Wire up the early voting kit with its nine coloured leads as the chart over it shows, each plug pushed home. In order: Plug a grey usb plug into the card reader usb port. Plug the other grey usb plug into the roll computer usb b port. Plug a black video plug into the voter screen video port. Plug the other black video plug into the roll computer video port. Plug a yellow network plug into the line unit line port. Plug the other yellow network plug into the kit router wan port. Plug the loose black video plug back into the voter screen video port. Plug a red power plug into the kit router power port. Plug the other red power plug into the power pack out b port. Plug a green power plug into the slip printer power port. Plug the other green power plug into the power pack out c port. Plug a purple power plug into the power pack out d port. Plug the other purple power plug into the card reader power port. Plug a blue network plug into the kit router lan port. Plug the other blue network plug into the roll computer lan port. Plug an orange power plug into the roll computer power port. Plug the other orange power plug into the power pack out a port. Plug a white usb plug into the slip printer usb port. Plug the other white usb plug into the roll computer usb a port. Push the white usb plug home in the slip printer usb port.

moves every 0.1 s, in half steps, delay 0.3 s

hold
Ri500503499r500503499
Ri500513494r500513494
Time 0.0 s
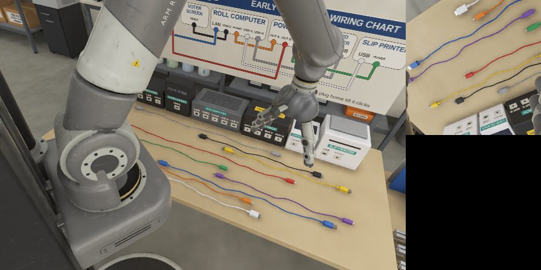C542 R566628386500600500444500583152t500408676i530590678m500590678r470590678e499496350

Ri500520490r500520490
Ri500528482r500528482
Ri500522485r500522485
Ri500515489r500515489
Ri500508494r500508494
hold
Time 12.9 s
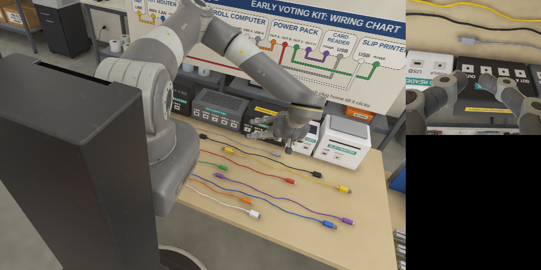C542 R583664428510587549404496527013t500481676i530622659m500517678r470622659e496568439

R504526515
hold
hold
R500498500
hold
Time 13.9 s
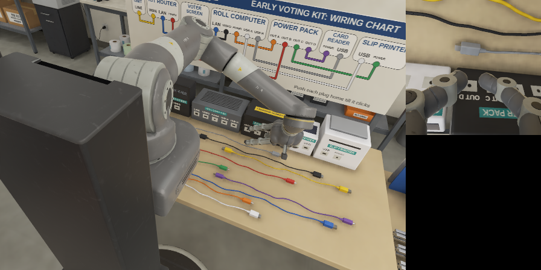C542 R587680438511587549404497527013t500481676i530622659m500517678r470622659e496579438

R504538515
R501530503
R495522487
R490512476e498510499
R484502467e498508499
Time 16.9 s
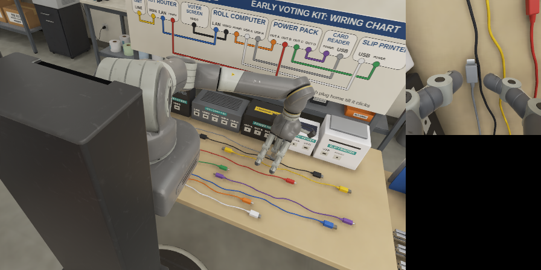C542 R588685431502600500436501423025t500475676i530622659m500523678r470622659e487605433

R496518502
R490512508
R483506510
R478502514
R475502515
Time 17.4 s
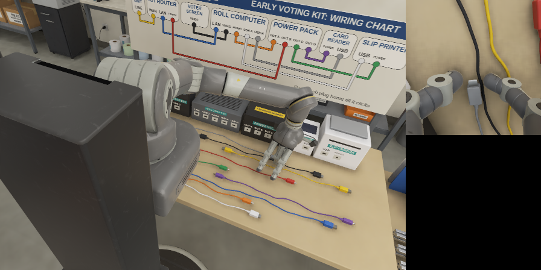C542 R591692430502600501433502426025t500475676i530622659m500523678r470622659e492606432

R475502515
R478504514m500501501
R485504511m500502501
R490504508
hold
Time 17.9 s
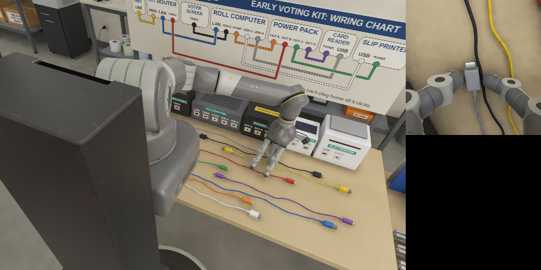C542 R585692434503600501433503426024t500475676i530622659m500522678r470622659e486606433

hold
Rm500503501
Rt500499500
Rt500504500i500503498m500498501r500503497
Rt500505500m500497501
Rm500496501
Rt500505500m500495500r500503497
Rt500505500m500495500
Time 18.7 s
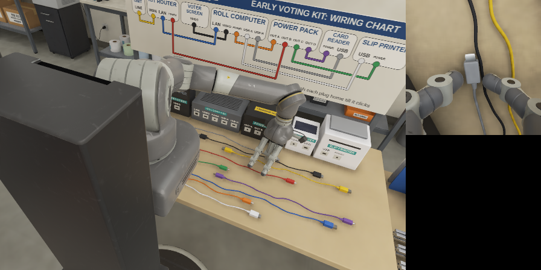C542 R583692435503600501433502426023t500475676i530622659m500522678r470622659e484606434

R500506500t500502499m500497499
Rt500507498i500496503m500490497r500501499
Rt500511496i500493506m500483494r500497502
Rt500513495i500493506m500481493r500494505
Ri500492506r500493505
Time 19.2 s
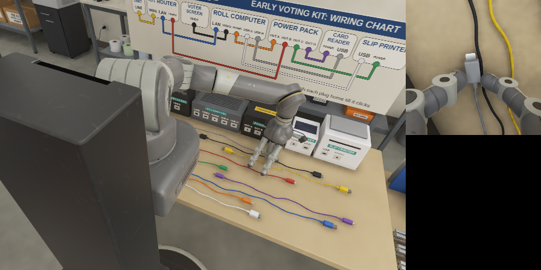C542 R583692435503600501433502425015t500480676i530624657m500519678r470621660e484605434

Ri500492506r500495504
Ri500492506r500496503
Ri500492505r500494504
Ri500492505r500497502
R501500498i500492505
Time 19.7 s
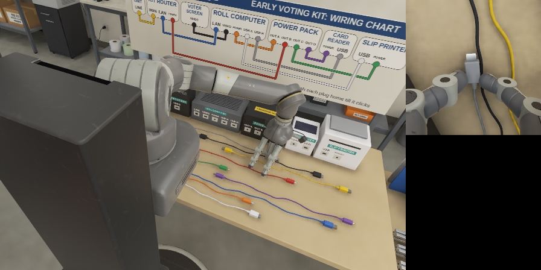C542 R583692435503600501433503426013t500481676i530614665m500517678r470612668e484606434

R501494498i500492505r500499501
R501484498i500492504r500498501
R502470497
R513456492e511482505
R527448485i500497501r500498501e522480503
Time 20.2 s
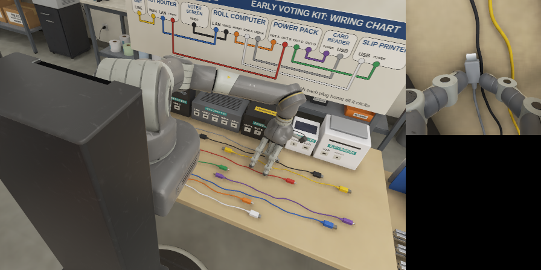C542 R583692435503600501433502426013t500481676i530603673m500517678r470608670e484605434

R535446478498496499500i500497501r500497502e532478503
R539450476497488498500e532484500
R532468481496474495500e515506496
R525486485495458489500r500500499
R519496486495450487500
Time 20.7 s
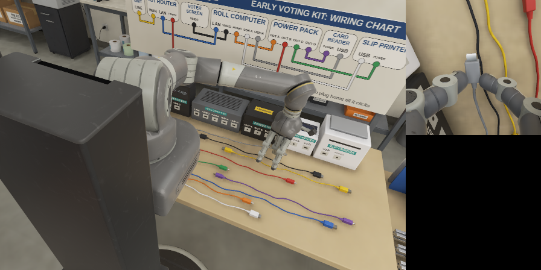C542 R588680432503600500434502425013t500481676i530596676m500517678r470604672e488600435

R515500489497448486500r500500499e482522495
R516500487499448484500r500496502e483506500
R517500485500448486500r500493503e486504500
R516500487501448484500e490502500
R516500487501448484500e493496503
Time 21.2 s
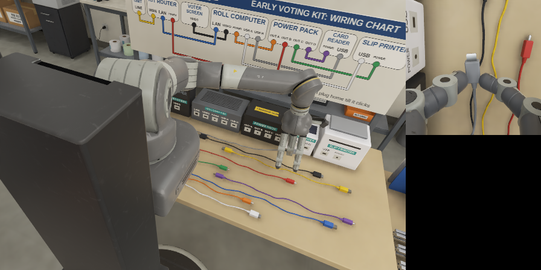C542 R596675427513599499469504405013t500481676i530594676m500517678r470602673e488605433

R516500487503446485500e502498501
R517500485506446485500
R517500485507448486500e518504495
R517498485508448488500e533488498
R519500486510446490500e545496492
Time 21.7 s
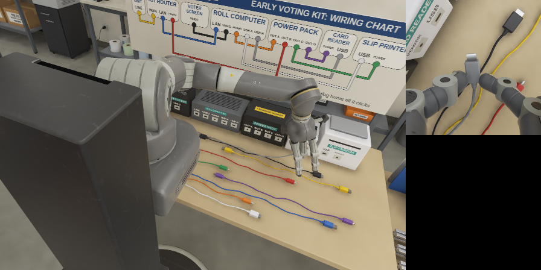C542 R601675424525596511521506402013t500481676i530594676m500517678r470596676e486605434

R520500485512446489500
R520502485513448492500
R518504491512452494500
R520516506511464495500
R521524522507478497500
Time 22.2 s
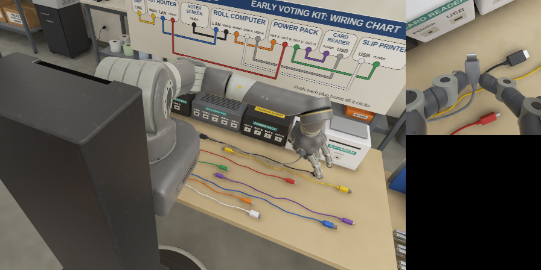C542 R606675421525591533567508426013t500481676i530594676m500517678r470595676e496605431

R517526529503490499500
R513520524
R506512512
hold
hold
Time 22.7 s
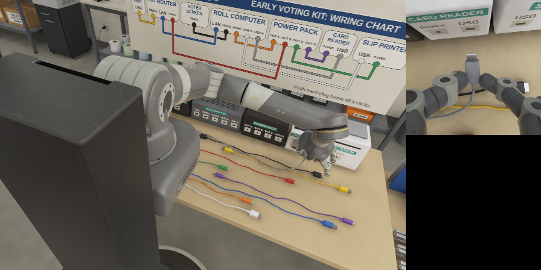C542 R611680425516588545586510450013t500481676i530594676m500517678r470595676e508607426

hold
hold
R501500503494500501500
R503502507488500504500
R504506512480498508500e507494500
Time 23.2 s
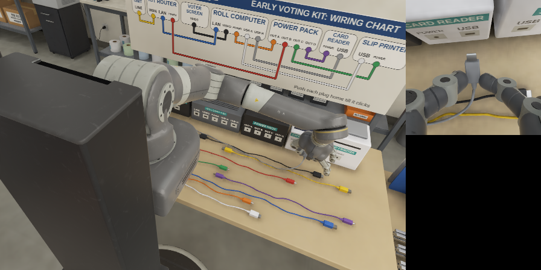C542 R612681426517587545586510449013t500481676i530594676m500517678r470595676e508608426

R506508516473498511500e515482503
R508506520469498513500
R506506519469498513500
R506506516472500510500
R507506515478500507500
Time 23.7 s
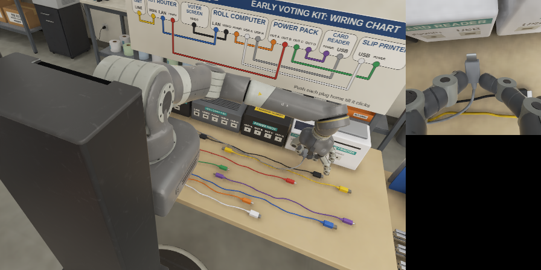C542 R613683428511594533586507449013t500481676i530594676m500517678r470595676e509606426

R507504515488498504500
R505500513
R504500512500500500500
R504500512
R505500511
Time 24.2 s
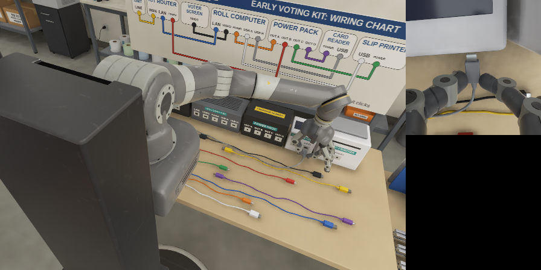C542 R615685432502599510586503449013t500481676i530594676m500517678r470595676e515604424

R504500508
R504498505
R504498505
R502500504
hold
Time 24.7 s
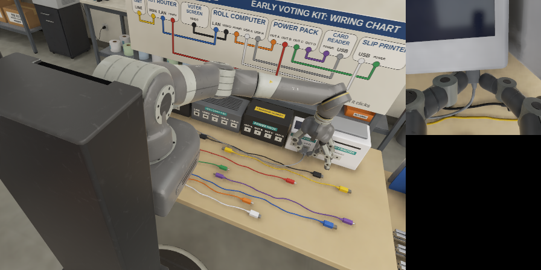C542 R616685435502599510586504449013t500481676i530594676m500517678r470595676e516604424

hold
R501500506t500517492i500502499m500474488r500501500
R502500508t500522490m500468484
R505500511500502500500i500501500m500467483r500499500
R507500515500504500500t500522490
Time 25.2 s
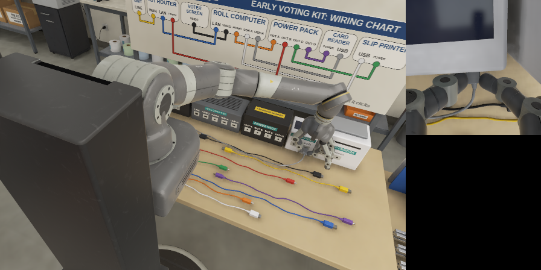C542 R616685435502599510586504449013t500481676i530594676m500517678r470595676e516604424

R507500517i500499501
R507500517501504498500
R508500520
hold
R507502515
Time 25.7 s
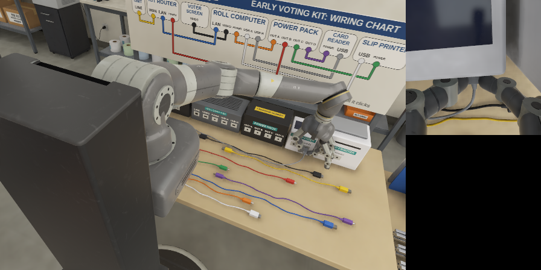C542 R616684436502600509585504447011t500482675i530596676m500516677r470595676e517603424

hold
hold
R502500508
R501500503t500517493m500475489
R501500503t500506498m500491497
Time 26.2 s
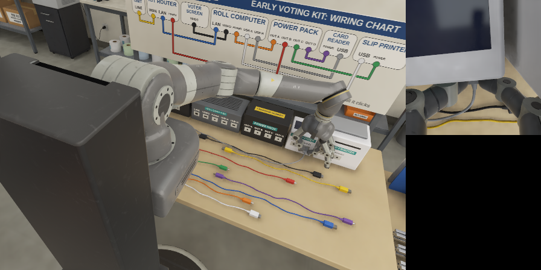C542 R616684437502600510584503446011t500482675i530595676m500516677r470595676e518603423

R501500503t500499500m500501500
R502500501500500500500t500498500m500502500
Rt500497500m500503500
Rt500496500m500503500
Ri500504498r500504498
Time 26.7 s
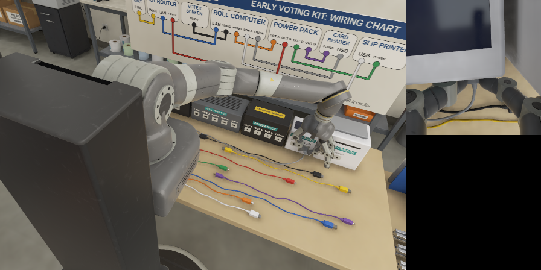C542 R616684436502599510584503446015t500480676i530595676m500518678r470595676e517603424

Ri500505497
Ri500506497
hold
Ri500503499
hold
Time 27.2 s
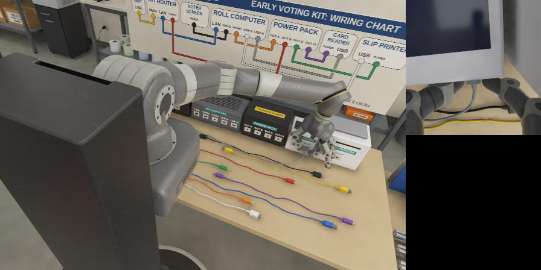C542 R617684437503599510584503446022t500476676i530598675m500521678r470598674e517603424

hold
R499494497i500499501
R496484492t500504500i500523483m500496500r500526483
R490472486t500503499i500522484m500495499r500526484
R483464483499504502500t500510497i500514490m500485495r500516490
R464466489496516502500t500502499i500508494m500497499r500508494
R441476501494530505500t500509497i500499501m500488495r500498501e443488529
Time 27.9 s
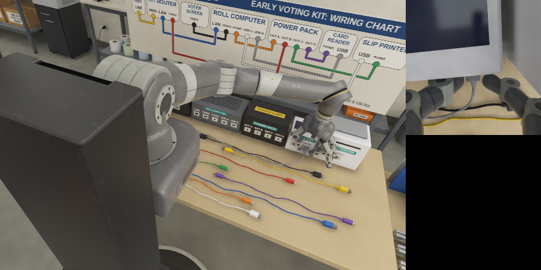C542 R616683436503599510584503446021t500476676i530605671m500521678r470603672e516602425

R415490507492544509500t500499502i500503497m500505503r500504497e427492532
R398498510489556509500t500502500i500499500m500497500r500499500
R392502515490560510500t500496502i500503497m500508504r500503497
R393502521492560512500i500503497
R397502526493560514500i500506494r500503497e432466521
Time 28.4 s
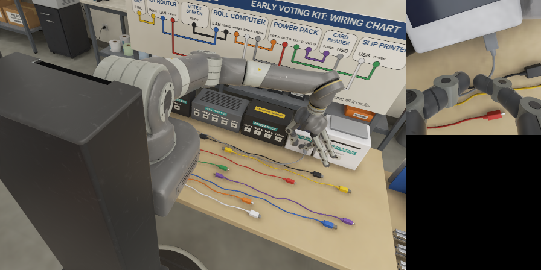C542 R600675434501600505566503425004t500484674i530619662m500511676r470623658e498598434

R399502530494560515500r500503497
R398502532494560515500
R398502532496560517500r500503497
R401502534499560516500r500503497e450454509
R403502538500560514500r500503497
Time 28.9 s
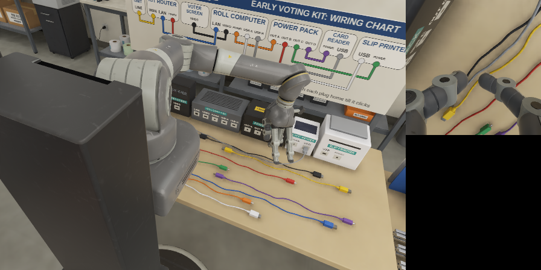C542 R574676439493600501519503402013t500481675i530618663m500517678r470619662e482590439

R403502542501558516500
R405502546504558515500r500505496
R408502546505560513500r500506495e442450496
R408502546506560512500e435456492
R408500548509558511500r500505496e436452487
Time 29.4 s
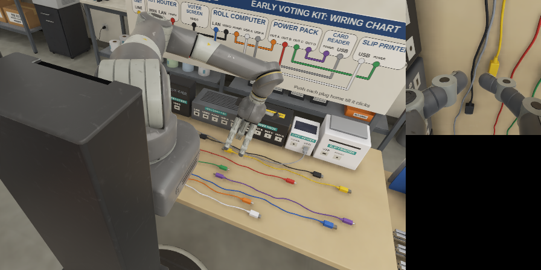C542 R543676451481598510456501410013t500481676i530619662m500517678r470615665e463573441

R410500552509558511500r500505496e434454483
R410502552510560510500r500505496e424458477
R409500554512558508500r500503497e418458470
R405502549513558506500e414464463
R405502546512558504500e406466452
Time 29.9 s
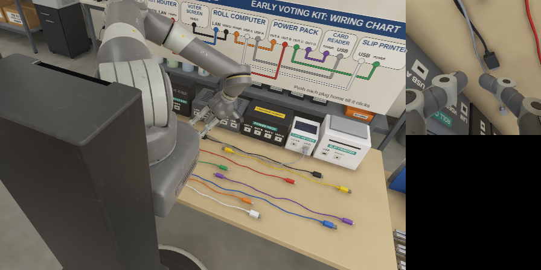C542 R520677463481594527417499445013t500481676i530619662m500517678r470621660e447563438

R403502542513558502500e402472442
R402502539512556501500e400478433
R402504539510548500500
R407508536508534498500
R428510530506518499500
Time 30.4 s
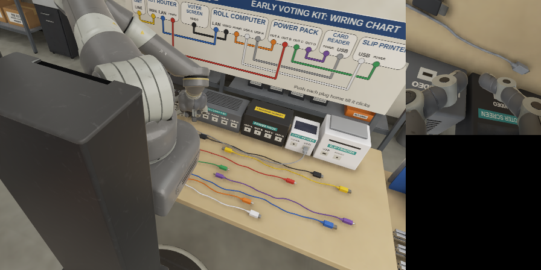C542 R494677477497589545400497499013t500481676i530619662m500517678r470624657e423553426

R452508520e474502477
R476504510
hold
hold
R502500501
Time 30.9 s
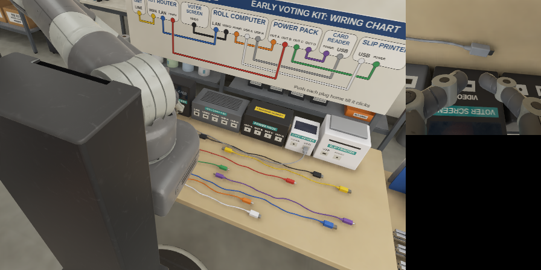C542 R473679486511586549404496527013t500481676i530619662m500517678r470624657e407550413

hold
hold
R504510508
R509520516
R511532522
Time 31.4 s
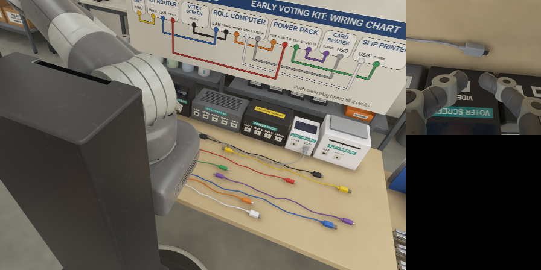C542 R472679486510586550404496526013t500481676i530619662m500517678r470624657e407550413

R512540525498500499500
R509538516
R504532505
R497522491e492526497
R490512479e484516489
